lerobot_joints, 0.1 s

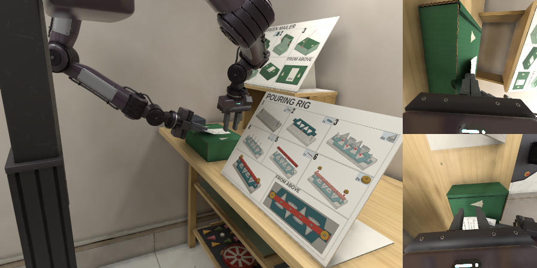R joints 47 19 -68 69 -63 -29 38, 497 -17 119, 7 25 -97, -99 15 -4, 28. L joints -20 8 -30 84 23 7 -82, 448 90 90, 93 -13 -34, 34 -6 94, 0. Torso joints 933. Base. Camera -75 -734 357, 51 81 -28, 85 -52 3
{"right_j1.pos": 46.7, "right_j2.pos": 18.7, "right_j3.pos": -68.1, "right_j4.pos": 68.7, "right_j5.pos": -63.2, "right_j6.pos": -29.4, "right_j7.pos": 37.8, "right_grip.pos": 26, "left_j1.pos": -20.3, "left_j2.pos": 8.5, "left_j3.pos": -30.5, "left_j4.pos": 83.6, "left_j5.pos": 23.1, "left_j6.pos": 7.3, "left_j7.pos": -82.4, "left_grip.pos": 0, "t1.pos": 933.2, "forward.pos": 0.0, "left.pos": 0.0, "turn_left.pos": 0.0}

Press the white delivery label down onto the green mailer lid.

{"right_j1.pos": 46.7, "right_j2.pos": 18.7, "right_j3.pos": -68.1, "right_j4.pos": 68.7, "right_j5.pos": -63.2, "right_j6.pos": -29.4, "right_j7.pos": 37.8, "right_grip.pos": 26, "left_j1.pos": -20.3, "left_j2.pos": 8.5, "left_j3.pos": -30.5, "left_j4.pos": 83.6, "left_j5.pos": 23.1, "left_j6.pos": 7.4, "left_j7.pos": -82.3, "left_grip.pos": 0, "t1.pos": 933.2, "forward.pos": 0.0, "left.pos": 0.0, "turn_left.pos": 0.0}
